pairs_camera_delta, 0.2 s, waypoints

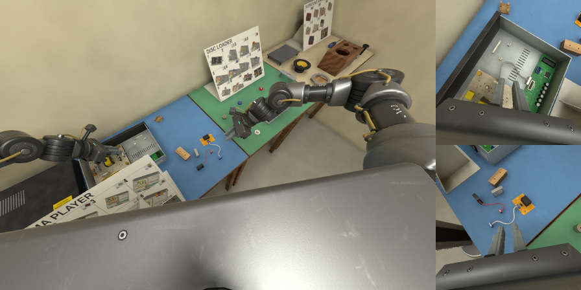R 46 -42 700, -60 46 66, -15 -87 47, 16. L -464 26 671, 28 7 96, 82 50 -27, 17. Base. Camera 701, 0 -48 -88

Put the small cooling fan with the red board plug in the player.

R: position x=-35 y=+22 z=+13 rotation rx=+0.0 ry=-9.3 rz=-16.0 | L: position x=+39 y=-31 z=+9 rotation rx=-2.5 ry=-5.8 rz=-7.6 | base forward=+0 left=+0 turn_left=+0.0
